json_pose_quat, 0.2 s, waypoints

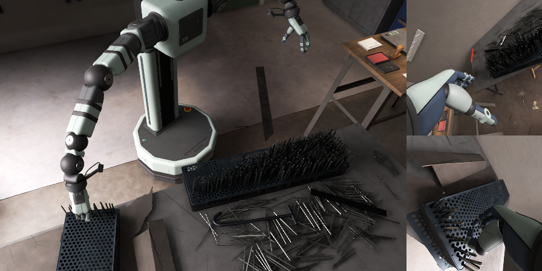R 367 -758 125, -16 -3 -99, 87 -47 -13, 4, tips 14 27 90, 15 52 92, 6 37 61, -8 34 55. L 504 220 409, 0 0 -100, -100 0 0, 81, tips 13 10 103, 18 -89 104, 3 -89 105, -11 -90 102. Base. Camera 986 -886 1161, -42 49 -76, 73 68 4
{"right": {"position": [0.367, -0.758, 0.125], "rotation": [0.027, -0.854, -0.513, 0.078], "gripper": 0.004, "thumb": [0.014, 0.027, 0.090], "index": [0.015, 0.052, 0.092], "middle": [0.006, 0.037, 0.061], "ring": [-0.008, 0.034, 0.055]}, "left": {"position": [0.504, 0.220, 0.409], "rotation": [0.000, 0.707, -0.707, -0.001], "gripper": 0.081, "thumb": [0.013, 0.010, 0.103], "index": [0.018, -0.089, 0.104], "middle": [0.003, -0.089, 0.105], "ring": [-0.011, -0.090, 0.102]}, "base": [0.000, 0.000, 0.000]}

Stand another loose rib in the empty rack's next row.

{"right": {"position": [0.366, -0.758, 0.124], "gripper": 0.005, "middle": [0.006, 0.037, 0.062]}, "left": {"rotation": [0.000, 0.707, -0.707, 0.000]}}
